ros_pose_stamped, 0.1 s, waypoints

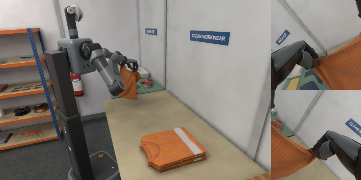R 462 -173 403, 34 -5 -94, 93 -15 34, 0, tips 14 41 122, 24 48 124, 6 51 127, -13 48 121. L 494 35 403, 32 -6 -95, -93 16 -33, 0, tips 16 -38 124, 24 -54 125, 6 -52 126, -13 -48 121. Base. Camera -460 -1245 791, 60 70 -38, 74 -67 -6
right_pose: {position: {x: 0.4620, y: -0.1730, z: 0.4031}, orientation: {x: 0.751, y: 0.637, z: 0.114, w: 0.131}}
right_gripper: {position: 0.0000}
right_thumb: {thumb_x: 0.0138, thumb_y: 0.0405, thumb_z: 0.1223}
right_index: {index_x: 0.0235, index_y: 0.0477, index_z: 0.1240}
right_middle: {middle_x: 0.0056, middle_y: 0.0512, middle_z: 0.1267}
right_ring: {ring_x: -0.0126, ring_y: 0.0481, ring_z: 0.1214}
left_pose: {position: {x: 0.4938, y: 0.0349, z: 0.4025}, orientation: {x: -0.636, y: 0.754, z: -0.128, w: 0.104}}
left_gripper: {position: 0.0000}
left_thumb: {thumb_x: 0.0161, thumb_y: -0.0377, thumb_z: 0.1241}
left_index: {index_x: 0.0241, index_y: -0.0537, index_z: 0.1247}
left_middle: {middle_x: 0.0056, middle_y: -0.0522, middle_z: 0.1259}
left_ring: {ring_x: -0.0126, ring_y: -0.0477, ring_z: 0.1211}
base: {forward: 0.0000, left: 0.0000, turn_left: 0.000}

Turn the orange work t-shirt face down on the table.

right_pose: {position: {x: 0.4439, y: -0.1918, z: 0.3986}, orientation: {x: 0.787, y: 0.589, z: 0.112, w: 0.147}}
right_thumb: {thumb_x: 0.0227, thumb_y: 0.0753, thumb_z: 0.1027}
right_index: {index_x: 0.0217, index_y: 0.0261, index_z: 0.1121}
right_middle: {middle_x: 0.0056, middle_y: 0.0354, middle_z: 0.1177}
right_ring: {ring_x: -0.0122, ring_y: 0.0481, ring_z: 0.1214}
left_pose: {position: {x: 0.5005, y: 0.0082, z: 0.3983}, orientation: {x: -0.616, y: 0.768, z: -0.137, w: 0.105}}
left_thumb: {thumb_x: 0.0228, thumb_y: -0.0784, thumb_z: 0.1016}
left_index: {index_x: 0.0221, index_y: -0.0312, index_z: 0.1132}
left_middle: {middle_x: 0.0056, middle_y: -0.0369, middle_z: 0.1173}
left_ring: {ring_x: -0.0131, ring_y: -0.0483, ring_z: 0.1211}
